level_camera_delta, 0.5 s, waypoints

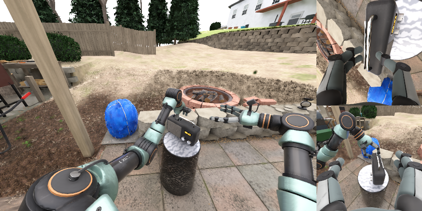R 302 282 447, -69 21 69, 71 0 70, 121, tips 0 -70 145, 12 68 147, -12 68 147. L 174 421 622, 38 85 36, -61 53 -59, 30, tips 0 24 146, 12 -23 147, -12 -23 147. Head 40 28. Camera 1107, 0 47 88, 100 0 0

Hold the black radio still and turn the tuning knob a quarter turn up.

R500499500500500500501t500500500i500500500m500500500 L515534514500500500501t500500500i500500500m500500500
